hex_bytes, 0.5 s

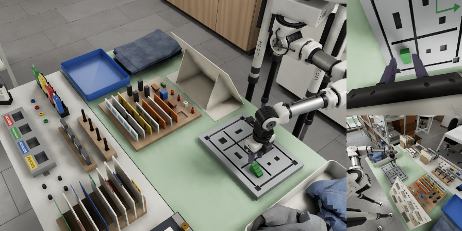R 323 1034 783, 0 100 -1, 82 0 57, 38. Base. Camera 1138, 0 71 70, 100 0 0

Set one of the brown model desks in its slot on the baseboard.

DC57767C18047FE7E5A16800800800
